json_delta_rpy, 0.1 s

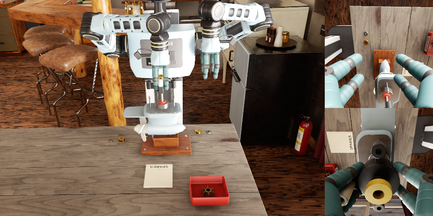R 458 2 284, 0 0 -100, -100 1 0, 41, tips 18 -29 131, 19 29 131, -19 28 130, -19 -28 130. L 431 182 315, 0 0 -100, 100 -1 0, 50, tips 18 33 131, 19 -33 131, -19 -33 131, -19 33 131. Base. Camera 1439 32 714, -88 -3 -48, -1 100 -4

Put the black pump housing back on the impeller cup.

{"right": {"position": {"x": 0.5, "y": 0.0, "z": -5.5}, "rotation": {"roll": -0.1, "pitch": -0.2, "yaw": 0.3}, "grip": 0.24}}
